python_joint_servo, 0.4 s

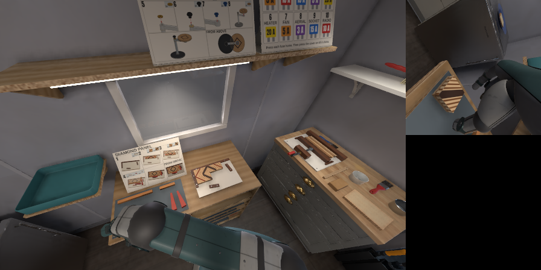R joints -88 69 79 -11 -41, 93 678 78, 40 19 -90, -50 87 -4, 43, tips 15 7 125, 15 87 125, 6 43 74. Torso joints 838. Base. Camera 19 191 942, 69 15 -70, 21 -98 0
arm.servo_j([-1.538, 1.202, 1.387, -0.185, -0.721])
arm.gripper.move(0.043)
arm.move_thumb(0.015, 0.007, 0.125)
arm.move_index(0.015, 0.087, 0.125)
arm.move_middle(0.006, 0.043, 0.074)
torso.move(0.838)
base.move(0.000, 0.000, 0.000)

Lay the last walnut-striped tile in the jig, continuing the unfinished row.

arm.servo_j([-1.558, 1.259, 1.308, -0.162, -0.739])
arm.move_thumb(0.015, 0.008, 0.124)
